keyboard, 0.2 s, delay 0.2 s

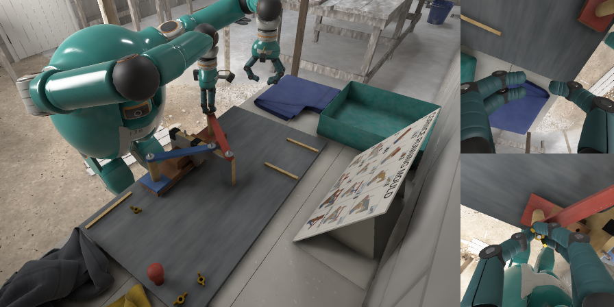R -74 536 817, 0 100 0, -14 0 -99, 4, tips 0 -12 145, 12 3 143, -12 16 148. L 105 483 889, -1 100 -1, -96 -1 28, 28, tips 0 24 129, 12 -22 131, -12 -22 131. Base. Camera 686, -1 67 74, 100 2 0

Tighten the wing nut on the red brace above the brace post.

R> d1 e10 x4 thumb 0 -2 2 index 0 -2 0
